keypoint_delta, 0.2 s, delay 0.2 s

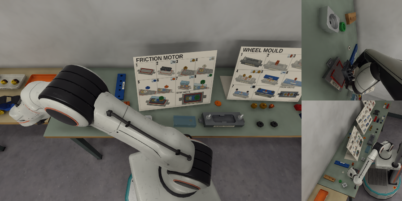R -273 682 380, 74 67 -9, 11 2 99, 26, tips 21 34 176, 21 98 178, 9 64 89, -14 61 79, -31 59 72. Camera 1523, 0 83 55, 100 0 0

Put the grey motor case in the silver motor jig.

R499513485507500534498498505t501510498i501489498m500500500r500500500l501500500
